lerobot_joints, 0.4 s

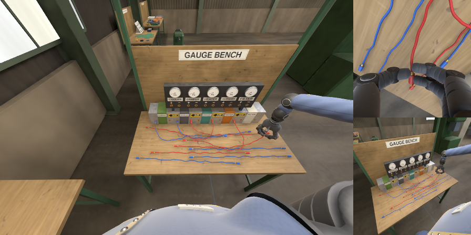R joints 83 81 -110 92 -64 -12 76, 568 -788 89, 1 -16 -99, 90 42 -6, 2, tips 0 -14 160, 15 8 159, -15 14 161. Torso joints 917. Base. Camera 134 -23 882, 67 -9 -73, -14 -99 -1
{"j1.pos": 83.2, "j2.pos": 81.2, "j3.pos": -110.5, "j4.pos": 92.5, "j5.pos": -64.1, "j6.pos": -11.6, "j7.pos": 75.7, "grip.pos": 1, "thumb_x.pos": 0.0, "thumb_y.pos": -13.9, "thumb_z.pos": 160.1, "index_x.pos": 15.2, "index_y.pos": 8.1, "index_z.pos": 159.0, "middle_x.pos": -15.2, "middle_y.pos": 13.7, "middle_z.pos": 161.1, "t1.pos": 917.2, "forward.pos": 0.0, "left.pos": 0.0, "turn_left.pos": 0.0}

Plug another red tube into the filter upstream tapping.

{"j1.pos": 85.8, "j2.pos": 82.3, "j3.pos": -111.5, "j4.pos": 91.8, "j5.pos": -59.5, "j6.pos": -10.1, "j7.pos": 48.4, "grip.pos": 0, "thumb_x.pos": 0.0, "thumb_y.pos": -2.0, "thumb_z.pos": 152.6, "index_x.pos": 15.2, "index_y.pos": 2.2, "index_z.pos": 155.6, "middle_x.pos": -15.2, "middle_y.pos": 1.9, "middle_z.pos": 155.5, "t1.pos": 918.4, "forward.pos": 0.1, "left.pos": 0.0, "turn_left.pos": 0.0}
